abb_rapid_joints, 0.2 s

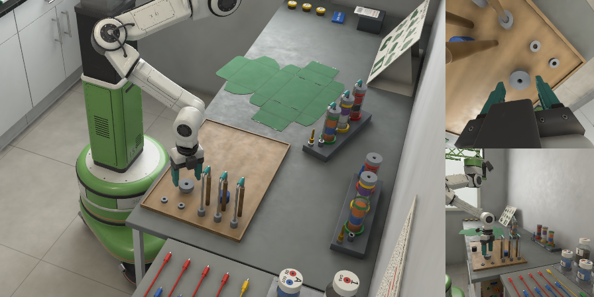R joints 132 83 -137 128 52 -60 51, 385 -338 861, 0 0 -100, -67 -74 0, 66. Torso joints 540. Base. Camera 936 -1534 2121, -26 71 -65, 92 39 6
MoveAbsJ [132.4,83.5,-137.0,127.7,51.9,-59.7,50.6], vmax, fine, tool0;
g_MoveTo 65.7;
Set_torso [540.1];
Set_base [0.0,0.0,0.0];

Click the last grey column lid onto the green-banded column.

MoveAbsJ [132.0,81.0,-138.4,125.0,50.2,-59.0,50.3], vmax, fine, tool0;
Set_base [0.0,-0.1,0.0];
